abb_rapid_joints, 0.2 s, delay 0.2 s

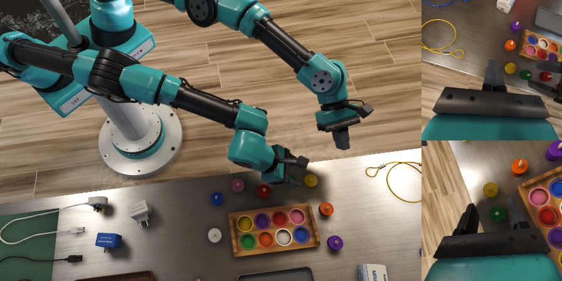R joints -21 82 36 -9 24 166, 922 125 68, 60 43 -68, 58 -82 0, 56. L joints 3 71 29 22 36 127, 972 258 127, 71 -40 -57, -49 -87 0, 0. Camera 977 -192 864, -34 26 -90, 71 70 -7
T_ROB_R: MoveAbsJ [-21.4,81.5,36.4,-8.6,23.8,165.8], vmax, fine, tool0;
T_ROB_R: g_MoveTo 56.0;
T_ROB_L: MoveAbsJ [2.9,70.6,29.4,21.6,35.9,126.6], vmax, fine, tool0;
T_ROB_L: g_MoveTo 0.0;

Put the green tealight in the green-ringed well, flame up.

T_ROB_R: MoveAbsJ [-20.5,84.7,32.2,-7.0,24.8,163.6], vmax, fine, tool0;
T_ROB_L: g_MoveTo 0.1;
